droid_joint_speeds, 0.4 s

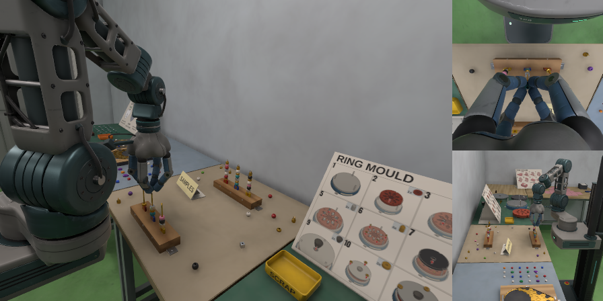R joints 76 -113 -9 136 0 53 -8, 298 -11 143, 0 0 -100, 71 71 0, 11, tips 0 -15 158, 15 0 158, 0 15 158, -16 0 158. Torso joints 572. Base. Camera 79 -560 442, 64 71 -31, 76 -65 7

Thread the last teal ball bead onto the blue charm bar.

[0.00, 0.01, 0.03, 0.04, 0.00, -0.07, 0.00, 1.00, 0.000, 0.000, 0.000, 0.000, 0.000, 0.000, 0.000, 0.000, 0.000, 0.000, 0.000, 0.000, 0.000, 0.000, 0.000, 0.000]
